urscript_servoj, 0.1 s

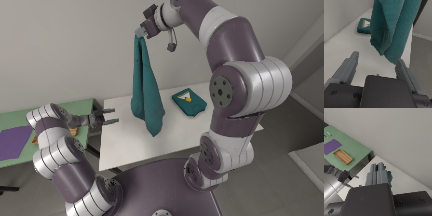R joints -2 5 1 78 46 50 -64, 545 -50 1679, 67 57 -47, 70 -70 15, 4. L joints 26 56 19 78 -109 -75 25, 526 192 1204, 27 -89 -38, -96 -27 -5, 80. Torso joints 991. Base. Camera 17 -16 1860, 60 -14 -79, -23 -97 0
servoj([-0.0321, 0.0873, 0.0250, 1.3665, 0.7978, 0.8716, -1.1117]) # right
rq_move(245) # right
servoj([0.4615, 0.9746, 0.3232, 1.3611, -1.8970, -1.3040, 0.4348]) # left
rq_move(37) # left
set_torso([0.991])
set_base([0.000, 0.000, 0.0000])

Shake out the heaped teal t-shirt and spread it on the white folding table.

servoj([-0.0314, 0.0863, 0.0250, 1.3662, 0.7989, 0.8731, -1.1138]) # right
rq_move(247) # right
servoj([0.4591, 0.9951, 0.3147, 1.3512, -1.9046, -1.3486, 0.4897]) # left
set_base([0.000, 0.000, -0.0001])
